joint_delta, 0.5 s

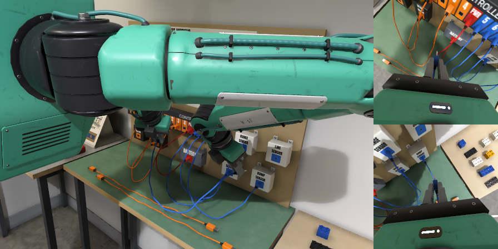R joints 96 57 -126 133 -145 76 -66, 496 -295 1001, 52 -21 -83, -38 -92 -1, 11. L joints 86 12 -111 115 -130 97 -47, 499 20 1000, 53 24 -81, 41 -91 0, 11. Torso joints 763. Base. Camera -146 -589 1385, 75 57 -35, 62 -79 5

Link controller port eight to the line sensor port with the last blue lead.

R538579511429540336247489 L524407521364507390319489 T495 B500500500
